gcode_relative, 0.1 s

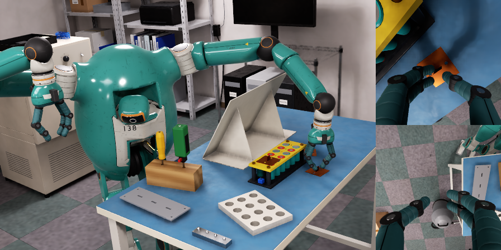R 400 -333 333, 0 0 -100, -39 92 0, 28, tips 0 -23 146, 12 22 147, -12 22 147. L 480 526 29, -7 -3 -100, 38 92 -5, 12, tips 0 15 145, 12 -14 147, -12 -14 146. Base. Camera 1691 -478 793, -86 37 -35, 42 90 -8

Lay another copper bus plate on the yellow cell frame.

T1 G91 G1 X0.0 Y0.0 Z0.0 A0.0 B0.0 C0.0 S28.2
T2 G91 G1 X0.1 Y-0.2 Z-2.8 A0.0 B0.0 C0.0 S12.6
